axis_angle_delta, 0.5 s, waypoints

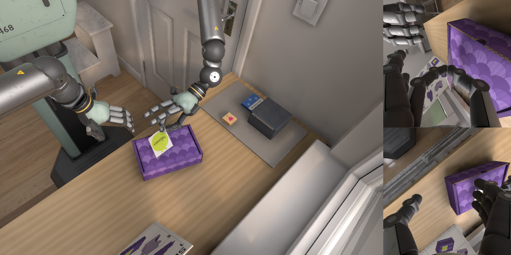R 369 46 909, 22 32 -92, 44 81 38, 93, tips 0 -56 145, 23 55 147, 0 54 147, -23 55 147. L 470 170 912, 0 -88 -47, 29 45 -85, 0, tips 0 8 144, 23 -78 145, 0 -5 146, -23 -79 145. Base. Camera 848 -104 1608, -38 41 -83, 68 73 5

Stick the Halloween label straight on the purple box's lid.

right position: 7.7 -0.8 -3.2; rotation: -0.15 0.45 0.88 8.0; gripper: 9.3; thumb: 0.0 -0.1 0.0; index: 0.0 0.0 0.0; middle: 0.0 -0.1 0.0; ring: 0.0 0.0 0.0
left position: -0.2 -0.5 -2.0; rotation: 0.00 -0.89 -0.45 4.9; thumb: 0.0 -1.1 -0.4; index: 0.0 0.0 -0.1; middle: 0.0 1.8 -1.0; ring: 0.0 0.0 0.0
base: 0.0 0.0 0.0
